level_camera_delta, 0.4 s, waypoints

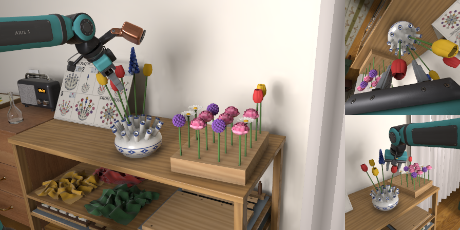R -200 285 1137, 38 85 36, -45 -18 88, 50. Base. Camera 570, -2 34 94, 100 6 0

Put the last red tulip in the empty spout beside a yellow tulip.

R535444497499500501500 B500500500
